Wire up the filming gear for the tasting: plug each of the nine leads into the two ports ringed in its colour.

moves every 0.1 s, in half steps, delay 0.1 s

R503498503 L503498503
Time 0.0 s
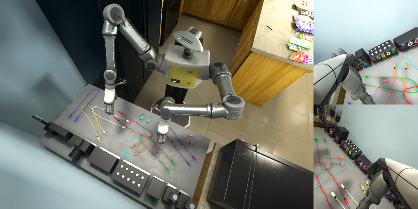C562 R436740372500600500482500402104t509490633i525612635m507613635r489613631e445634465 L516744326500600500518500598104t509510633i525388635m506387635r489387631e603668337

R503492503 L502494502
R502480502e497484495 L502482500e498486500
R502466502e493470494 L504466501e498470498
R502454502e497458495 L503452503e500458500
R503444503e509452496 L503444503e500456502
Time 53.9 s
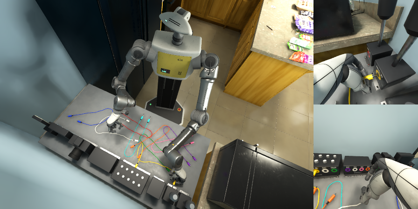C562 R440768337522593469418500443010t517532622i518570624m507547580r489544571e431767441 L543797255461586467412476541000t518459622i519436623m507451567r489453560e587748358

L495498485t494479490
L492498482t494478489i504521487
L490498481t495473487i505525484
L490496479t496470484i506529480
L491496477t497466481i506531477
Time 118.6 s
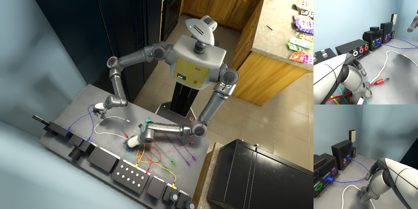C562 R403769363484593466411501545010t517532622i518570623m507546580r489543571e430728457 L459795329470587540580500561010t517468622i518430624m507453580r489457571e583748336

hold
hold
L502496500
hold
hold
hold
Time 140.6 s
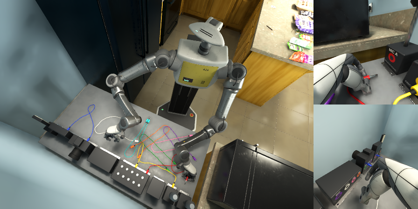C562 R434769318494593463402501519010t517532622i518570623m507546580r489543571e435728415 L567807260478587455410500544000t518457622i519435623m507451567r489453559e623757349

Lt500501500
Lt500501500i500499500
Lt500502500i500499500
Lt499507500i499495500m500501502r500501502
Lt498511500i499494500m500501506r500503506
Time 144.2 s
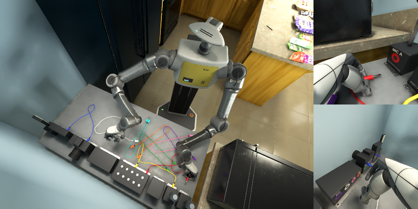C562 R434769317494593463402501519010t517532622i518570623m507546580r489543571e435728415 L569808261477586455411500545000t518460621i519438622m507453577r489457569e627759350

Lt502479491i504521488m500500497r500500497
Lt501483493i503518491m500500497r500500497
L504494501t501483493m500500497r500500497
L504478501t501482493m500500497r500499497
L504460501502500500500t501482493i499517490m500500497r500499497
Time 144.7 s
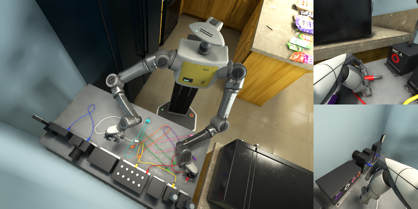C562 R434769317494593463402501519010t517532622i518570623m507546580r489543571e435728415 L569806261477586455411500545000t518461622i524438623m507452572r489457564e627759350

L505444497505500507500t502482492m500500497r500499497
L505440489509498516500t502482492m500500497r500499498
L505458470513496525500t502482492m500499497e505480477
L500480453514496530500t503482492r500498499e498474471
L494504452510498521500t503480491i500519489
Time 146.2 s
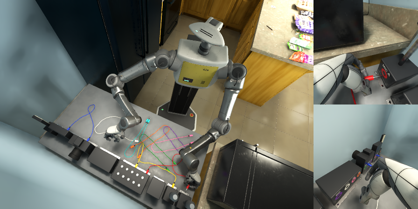C562 R434769317494593463402501519010t517532622i518570623m507546580r489543571e435728415 L567798249460584464412476542000t518461622i522438623m507451566r489453560e626752343

L502498500
hold
hold
L502498502498500502500
Lt504482492i500518490m500500501
hold
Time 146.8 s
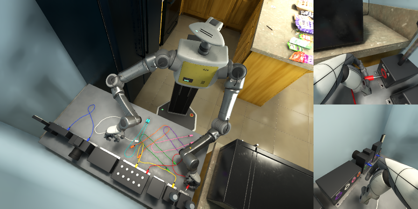C562 R434769317494593463402501519010t517532622i518570623m507546580r489543571e435728415 L567798249459584463413476542000t518461622i522438623m507451566r489453560e626752343

hold
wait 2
L503498503
hold
hold
L503498503
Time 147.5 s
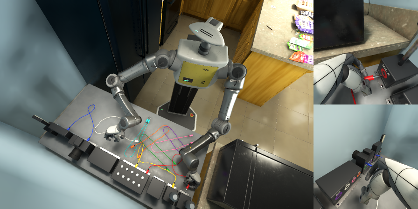C562 R434769317494593463402501519010t517532622i518570623m507546580r489543571e435728415 L567798249459584463413476542000t518461622i521438623m507451567r489453560e626753343

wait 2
L500496500504492499500
L498494498509486496500
L497494495512484494500t505480491i502519489r500501500
L498496498512486494500t505480491
L500496500507490495500t505480491
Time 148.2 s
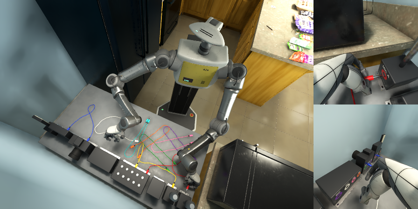C562 R434769317494593463402501519010t517532622i518570623m507546580r489543571e435728415 L567798248465587465408476532000t518461622i519438623m507451567r489453560e618748340

L502496502502496498500t505482492i503517491
Lt505482492
Lt505482492
Lt505482492i497518489
L502500500504498499500t506481492
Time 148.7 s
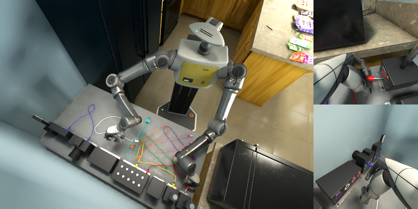C562 R434768318494593463402501519010t517532622i518570623m507546580r489543571e435728415 L567797248467588466407477529000t518461622i527439623m507451567r489454560e617748340

L500500498509494496500t506481492
L500498498509494496500t506481491i501517490
L498496498t507481491
L501496496t506481492
L501496496t506482492i502517491
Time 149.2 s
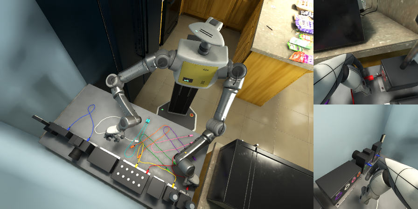C562 R434769317494593463402501519010t517532622i518570623m507546580r489543571e435728415 L566798247471591470406478524000t518461622i520438623m507451567r489454560e612744338

L499496496t506482492
L498498491t507481492i502518490
L494498490t507477489i501523485
Lt508473486i503526482
Lt508469483i507527481
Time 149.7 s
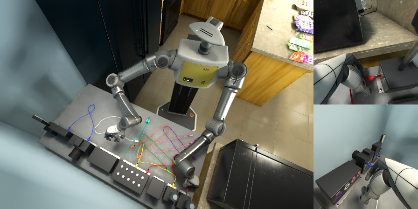C562 R434768318493593463402501519010t517532622i518570623m507546580r489543571e435728415 L566797246471591470406478524000t518460622i519438623m507451567r489454560e610742337

Lt509466480i508530478
Lt509462476i509533473
L503496505
L506496512i509534473
L509498516
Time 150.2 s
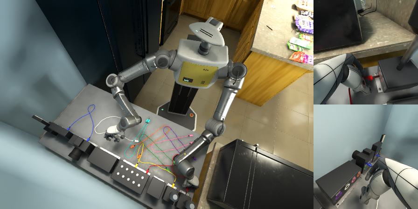C562 R434769317494593463402501519010t517532622i518570623m507546580r489543571e435728415 L566798246471591470406478524000t518458622i519436623m507451567r489454560e611743338

L510498519t508468480i508533477r500499500
L509498516t507473484i507529482m500499498r500499498
Lt506478488i505525486
Lt506483491i504520490
Lt506484492i504518492
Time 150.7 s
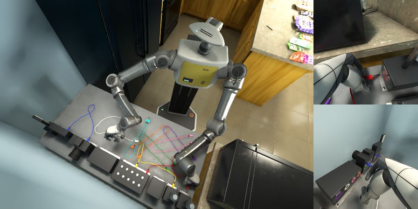C562 R434768318494593463402501519010t517532622i518570623m507546580r489543571e435728415 L567798249471591470406478524000t518459622i519437623m507450565r489453558e614746339

Lt506483491m500501501r500500501
Lt506483492m500501502
L503498503498498502500t506483492
Lt506483492r500500501
Lt506483492
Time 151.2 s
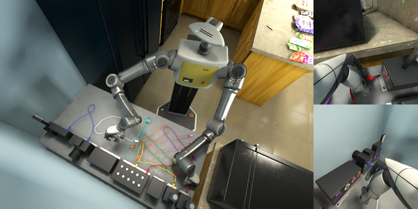C562 R434769317494593463402501519010t517532622i518570623m507546580r489543571e435728415 L567798249470590469406477524000t518460622i519437623m507451567r489453559e614746339

Lt506482492
Lt506482492
Lt506483492
Lt506482492
Lt506482492
L500492516493506494500t506482492
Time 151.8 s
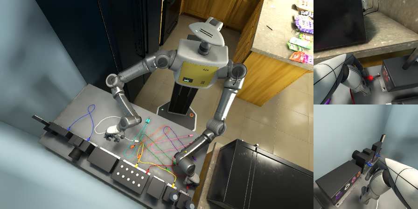C562 R434769317494593463402501519010t517532622i518570623m507546580r489543571e435728415 L567798249470590469406477524000t518460622i519437623m507451567r489453560e614746339

L501484543483514486500t506482492e534530520
L500496553478520481500t506480490i504519489e543540528
L499524549476522480500t506476487i505523486e534538532
L498542534479518483500t507473485i506526483
L500544518488512491500t507469482i507529480
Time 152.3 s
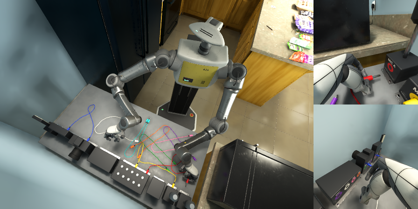C562 R434768318494593463402501519010t517532622i518570623m507546580r489543571e435728415 L567799258478588457408496540000t518460622i519438623m507451567r489453560e622754345

L503536507
L503526503498502500500t506474486i505524485m500500499r500500499
L503516503t506479490i504520489m500499498
L502506502t505482491i503517491m500500499
Lt505482491
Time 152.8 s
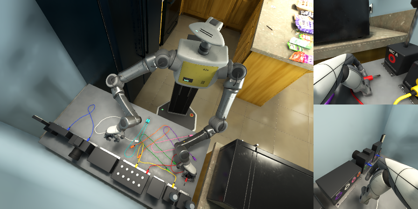C562 R434769317494593463402501519010t517532622i518570623m507546580r489543571e435728415 L567808259478586454410501544000t518460622i521438623m507451566r489453559e623757349

Lt505482491m500501501r500500501
Lt506482492i497519489m500500501
Lt503490496i494512493
Lt500499500i500501500m500500499r500500499
L503498503498500502500t500501500i505500500m500500499r500500499
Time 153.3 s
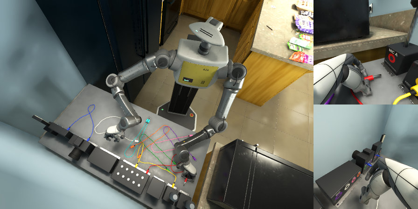C562 R434769318494593463402501519010t517532622i518570623m507546580r489543571e435728415 L567807259478586454410500544000t518461622i521438623m507451567r489453560e623757349

Li505499500
Lt500501500i502499500
Lt500501500i502498500
Lt499506500i498495500m500501506r500502505
Lt499506500i495494500m500502509
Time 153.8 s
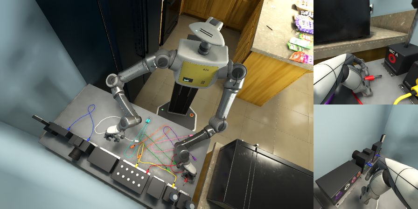C562 R434769317494593463402501519010t517532622i518570623m507546580r489543571e435728415 L567807260478586454410500544003t517463622i527435624m507452567r489453560e623757349

L503486503502500500500i494495500m500500508r500504507
L505458507i495498500m500500507r500502507
L510442519502498498500m500500506r500501506e518496492
L518446537i497500500r500500505
L521462546502500500500
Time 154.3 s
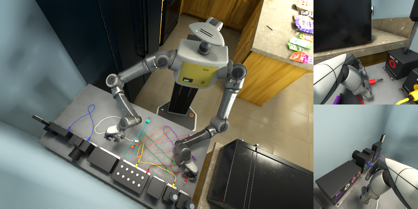C562 R434769317494593463402501519010t517532622i518570623m507546580r489543571e435728415 L568799262479587455410500543010t517467622i520430624m507453579r489457569e626757348

L523478546
L517488535
L511494517
hold
hold
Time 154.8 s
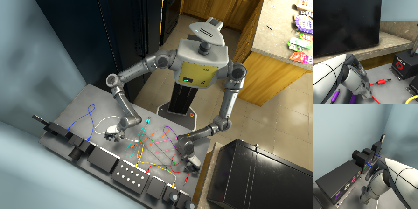C562 R434769318494593463402501519010t517532622i518570623m507546580r489543571e435728415 L572794271478587455410500543010t517468622i518430624m507453580r489457571e633761352

L502500502
hold
L502500500
L495514478498504500500
L483530455498508500500
L482536451500510500500e477478474
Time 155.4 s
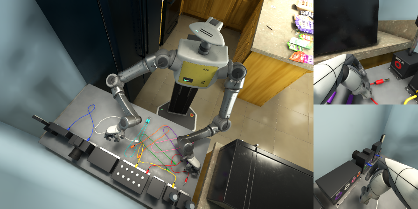C562 R434768318493593463402501519010t517532622i518570623m507546580r489543571e435728415 L571797267478587455411500545010t517468622i518430624m507453580r489457571e632760351

L484532460500508502500e480480477
L492526474498506502500
L497526487
L499522496
L500518500
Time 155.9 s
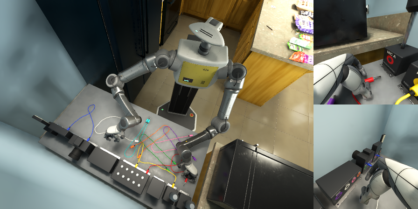C562 R434768318494593463402501519010t517532622i518570623m507546580r489543571e435728415 L567806259475586456413500550010t517468622i518430624m507453580r489457571e627757348

L502510500
hold
L502498502
hold
Lt500499500i500502500
Lt501495500i501505500
L502498502500500502500
Lt501495500i501505500
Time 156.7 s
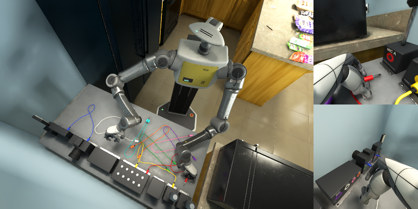C562 R434769317494593463402501519010t517532622i518570623m507546580r489543571e435728415 L567808259475586456413500550006t517465622i518433624m507453580r489457571e626758348

L504498501t501495500i500505500
Lt500498500i499500500
Lt501486495i502513493m499500499r500500499
Lt503472485i506527481m500500497r500500497
Lt505461475i509536470
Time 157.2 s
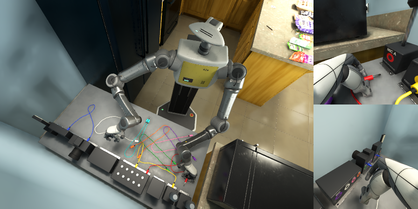C562 R434769318494593463402501519010t517532622i518570623m507546580r489543571e435728415 L567808259475586456413500550000t518461622i519437623m507453579r489457571e627758348

Lt505462476m500500497r500500497
Lt505462476i508534472m500500497r500500497
Lt505463477m500500497r500500497
Lt505464477m500500497r500500497
L502496502t505464477i509537472m500500497r500499497
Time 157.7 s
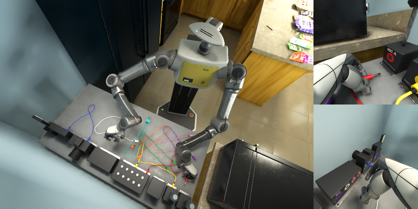C562 R434769317494593463402501519010t517532622i518570623m507546580r489543571e435728415 L567808259475586456413500550000t518458621i519436622m507453574r489457566e627758348

L502480502t505465477m500500497r500499497
L502462500t505465477m500500497r500499497
L504448499505500507500t505465477m500500497
L509442496509496514500t504465477m500499497r500499498e514486485
L512454482513492523500t504465477e510482482
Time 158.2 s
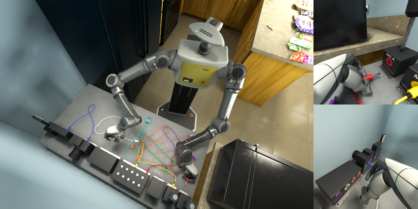C562 R434769317494593463402501519010t517532622i518570623m507546580r489543571e435728415 L567799258472586458413495549000t518458622i519436622m507453569r489456562e629756346

L512474466514490530500t504465477r500498499e500482480
L505500460509492523500t504465477
L494518462504496509500t504465477
L493514476502500502500t504465477
Lt504465477
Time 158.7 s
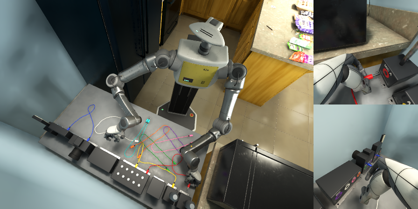C562 R434769317494593463402501519010t517532622i518570623m507546580r489543571e435728415 L567797249460584464413476542000t518458622i519436622m507452568r489453560e626752342

L502498502t504465477
Lt504465477
Lt504465477
L499496496505500497500t504465477i509537472
L494494490511502496500t504465477
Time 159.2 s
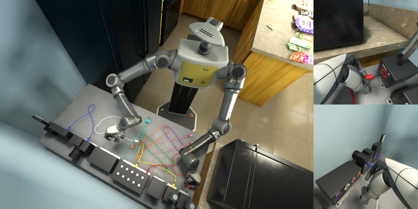C562 R434768318493593463402501519010t517532622i518570623m507546580r489543571e435728415 L567798249459584464413476543000t518458622i519436622m507452568r489453560e626752342

L493494492509502498500t504465477
L499496496502502498500t504465477
L501496496t504465477
L501498496500500500500t504465477
L497498493t504465477
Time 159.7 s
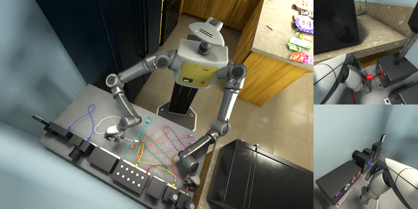C562 R434769317494593463402501519010t517532622i518570623m507546580r489543571e435728415 L565797247461587469413476543000t518458622i519436622m507452568r489453560e622748339

L496498491t504465477
Lt504465476
Lt504465476
Lt504465477
Lt504465477
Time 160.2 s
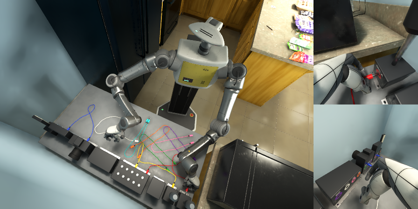C562 R434769317494593463402501519010t517532622i518570623m507546580r489543571e435728415 L564797245461587469413476543000t518457621i519436622m507452568r489453560e621747339

Lt504465477
L499498496t504465476
L496498489t504465476
L495498485t504465476
L494498480t504465476
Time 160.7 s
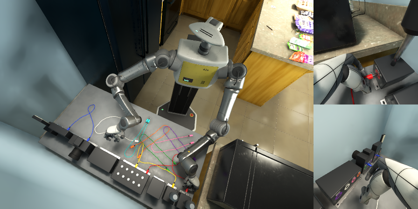C562 R434769318494593463402501519010t517532622i518570623m507546580r489543571e435728415 L564797244461587469413476543000t518457621i519436622m507452568r489453560e618746338

L492496480t504465476
L491498477t504465476
L492498480t504465476
L495498485t504465476
L497498487t505464477
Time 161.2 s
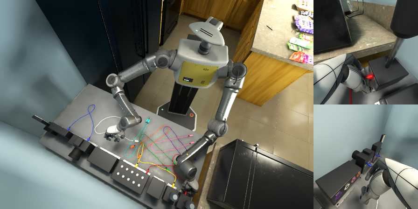C562 R434768318494593463402501519010t517532622i518570623m507546580r489543571e435728415 L562797240461587469413476542000t518458621i519436622m507452568r489453560e614742336

L497498487t505464477i509536473
Lt505464477
L497498487t505464477
Lt505464477
L500498492t505464477
L502498498t505464477
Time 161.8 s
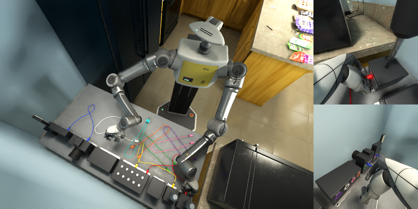C562 R434768318494593463402501519010t517532622i518570623m507546580r489543571e435728415 L562797240461587469413476542000t518458621i519436622m507452568r489453560e613742336

L503498503t505464477
L505498505t505464477
Lt505464477
Lt505464477
Lt505464477
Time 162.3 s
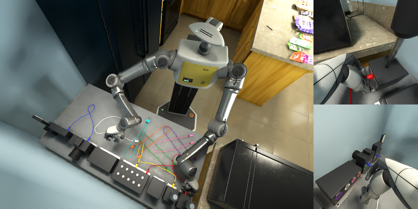C562 R434769317494593463402501519010t517532622i518570623m507546580r489543571e435728415 L562797240461587469413476543000t518457621i519436622m507452568r489453560e615743336

Lt505464476
Lt505466478i509536474
Lt502482491i504520490
Lt500501500i500501500
L503498505498500502500i500499500
hold
Lt500499499i500499499
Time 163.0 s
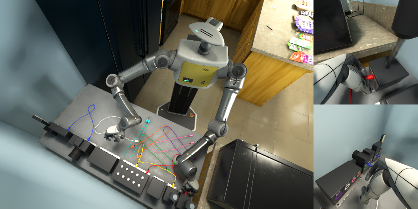C562 R434769317494593463402501519010t517532622i518570623m507546580r489543571e435728415 L562797240461586468413476543001t518460622i519435623m507452568r489453560e616743337

Lt500500499i500499500
Lt499503500i499496500
Lt499504500i499496500
L506480512
L511452525500500500500t499504500i500499500m500501504r500501503e528504496
L523440546t499504501i500501501m500501506r500503507e546516504
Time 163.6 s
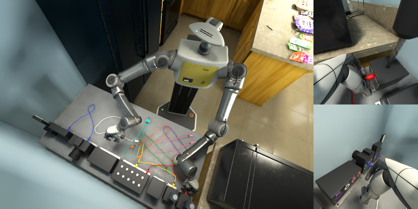C562 R434769317494593463402501519010t517532622i518570623m507546580r489543571e435728415 L563794242461586468413476543007t517464622i518429622m507452568r489453560e619745337

L534444569m500500506r500503507e557532519
L536456578m500500507r500502507e554536526
L535470573502500500500t500501500m500500506e545532528
L523484552r500500503e527520518
L511494523
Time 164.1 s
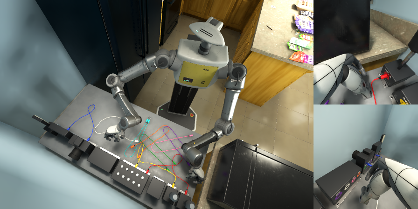C562 R434768318494593463402501519010t517532622i518570623m507546580r489543571e435728415 L571782259460586468413476543010t517467622i518430623m507453578r489457570e634754344

Lm500500501
hold
hold
B499495500
B496483500
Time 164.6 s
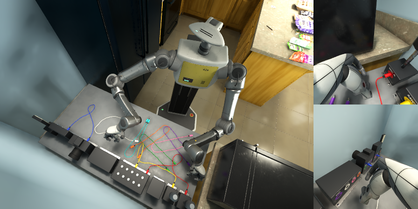C562 R434769317494593463402501519010t517532622i518570623m507546580r489543571e434728416 L571782260461586468413476542010t517468622i518430623m507453580r489457571e633754344

B493469500
B491459501
B490456500
B491462500
B494474500
